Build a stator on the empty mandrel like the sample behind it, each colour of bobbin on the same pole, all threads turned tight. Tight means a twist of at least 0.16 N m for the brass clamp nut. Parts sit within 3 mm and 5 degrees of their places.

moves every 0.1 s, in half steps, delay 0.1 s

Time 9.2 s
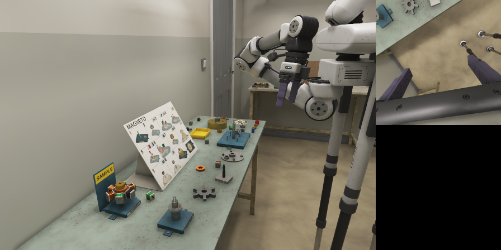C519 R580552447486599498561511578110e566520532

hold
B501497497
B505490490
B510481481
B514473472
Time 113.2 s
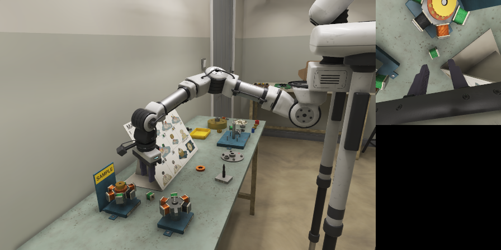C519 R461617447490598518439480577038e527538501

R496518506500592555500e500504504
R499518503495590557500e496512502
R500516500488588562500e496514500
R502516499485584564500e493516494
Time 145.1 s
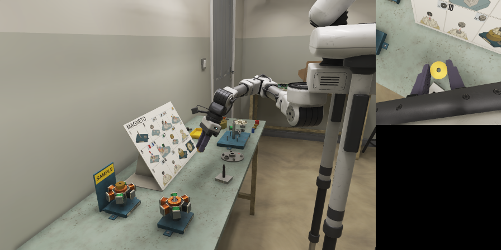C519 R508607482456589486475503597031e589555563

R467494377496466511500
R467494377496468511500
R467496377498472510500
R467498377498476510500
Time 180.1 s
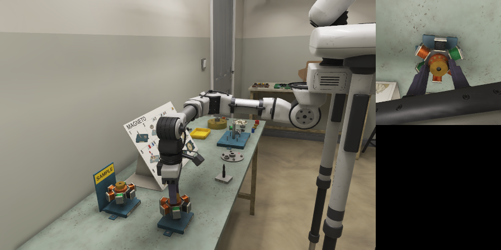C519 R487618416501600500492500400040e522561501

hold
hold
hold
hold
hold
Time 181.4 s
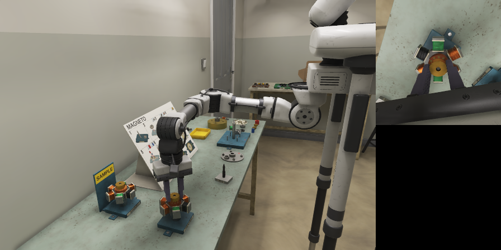C519 R487618416500600499403500474030e523559501

R501500502502622499500
R501500502504622498500
R501500502504622498500
R501500502502622499500
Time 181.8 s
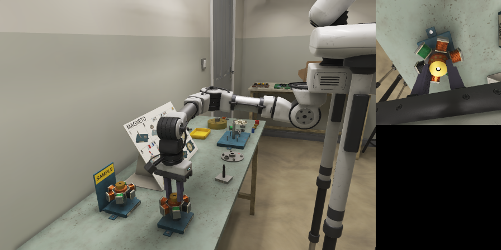C519 R487618416500600499419500558030e523557501

R501500502502622499500
R501500502502622499500
R501500502502610499500
R501500502502588499500
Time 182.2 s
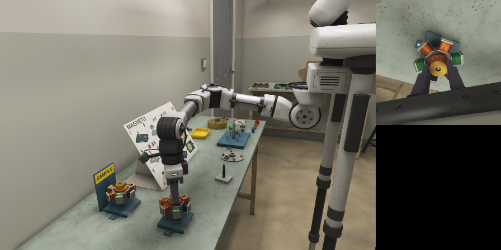C519 R487618416500600499492501600030e523554500

R501500502502572499500
R501500502502564499500
R501500502502562499500e499500498
R501502502502564499500
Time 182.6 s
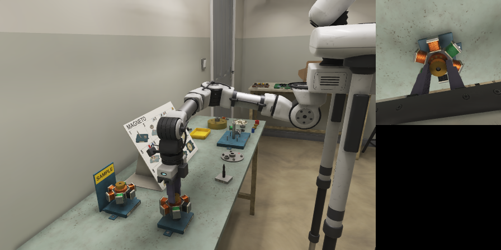C519 R487618416500600499543501590030e523552500

R501502502501564497500
R501502502501564497500
R501502502502564499500
R501502502502564499500
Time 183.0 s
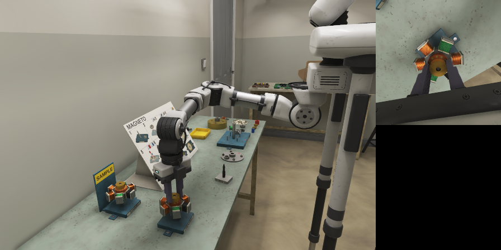C519 R487618416500600499579501562030e524551500

R500500500500490500500
hold
hold
hold
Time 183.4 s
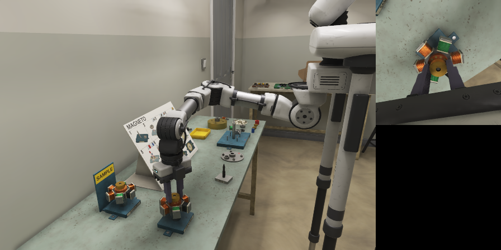C519 R487618416500600499580501560030e524551500

hold
R500500500500498500516
hold
hold
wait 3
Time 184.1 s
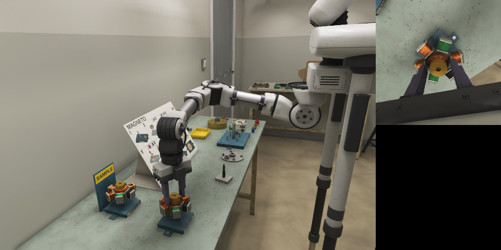C519 R487618416500600499580501560046e524551500

R500498500500498500524
R500492500
R500482500498500501500
R500458500496502506500
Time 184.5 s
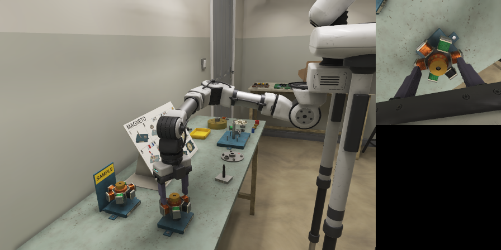C519 R487617416500600499579501561070e524550500

R500436500493500514500
R505430502486500533500
R512438508476500550500
R526452515471500559500e556464596
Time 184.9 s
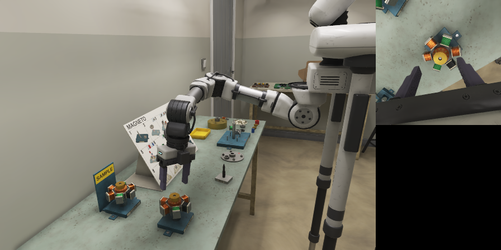C519 R488604416483598491578519560070e527543505

R538464520471500559500e552500597
R544478520473500553500e541534587
R540488517476500546500e533540569
R529500511486500528500
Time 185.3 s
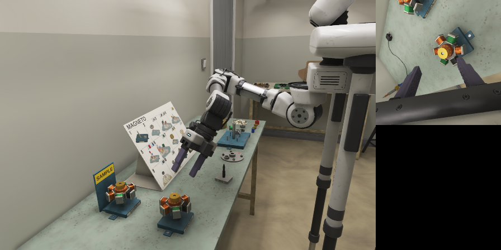C519 R496597420446580473562559552070e538542525

R516508506494500511500
hold
R500504500
hold
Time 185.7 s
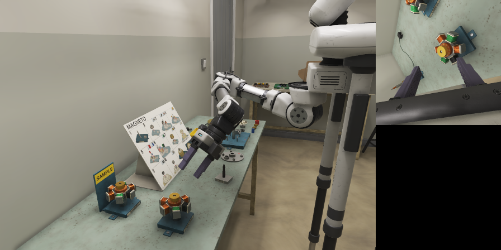C519 R499598421439573469556567548070e540546530

hold
hold
hold
hold
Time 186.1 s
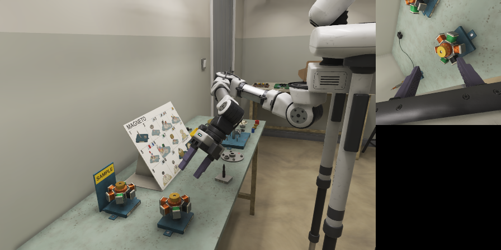C519 R499598421439573469556567549070e540546530

hold
hold
hold
hold
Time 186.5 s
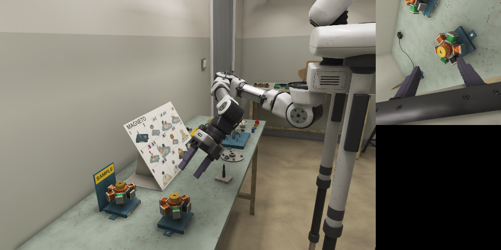C519 R499598421439573469556567549070e540546530

done
